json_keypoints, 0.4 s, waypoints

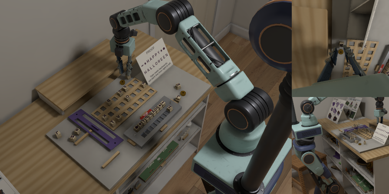R 650 -94 77, 0 0 -100, -94 -34 0, 26. Base. Camera -126 626 1095, 44 -49 -76, -76 -65 -2
{"arm": {"points": [649.6, -94.1, 196.7, 671.5, -86.3, 76.7, 628.3, -101.9, 76.6]}, "base": [0.0, 0.0, 0.000]}

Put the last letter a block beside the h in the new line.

{"arm": {"points": [648.8, -106.3, 194.8, 671.8, -109.1, 74.9, 626.2, -103.4, 74.8]}, "base": [-0.1, -0.1, 0.000]}
